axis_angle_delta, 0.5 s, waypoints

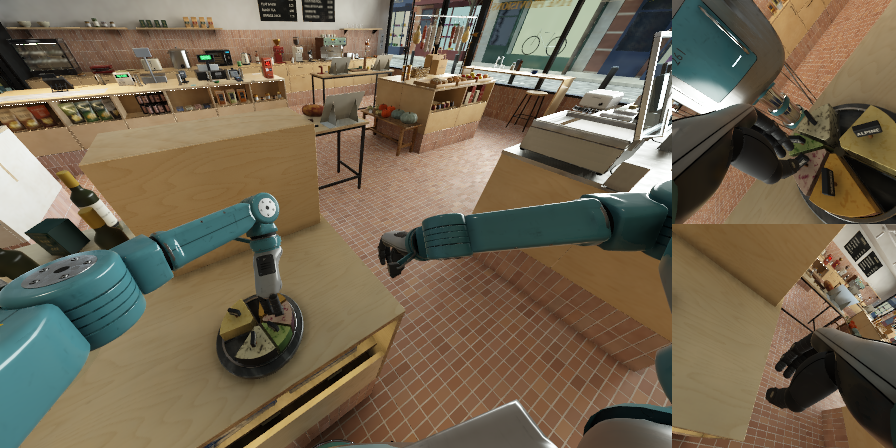R 420 -248 150, 0 1 -100, 100 0 0, 27, tips 15 26 124, 22 67 126, 4 68 125. L 418 41 114, -3 -3 -100, 100 2 -3, 13, tips 15 -33 124, 21 -61 125, 4 -61 125. Base. Camera 114 -23 599, 73 -21 -65, -27 -96 0

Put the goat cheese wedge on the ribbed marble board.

right position: 0.0 0.0 0.0; thumb: 0.0 0.0 0.0; index: 0.0 0.0 0.0; middle: 0.0 0.0 0.0
left position: -0.1 0.0 3.8; rotation: 0.01 0.93 -0.38 0.1; gripper: 2.7; thumb: 0.0 0.7 0.1; index: 0.0 -0.7 0.1; middle: 0.0 -0.6 0.1
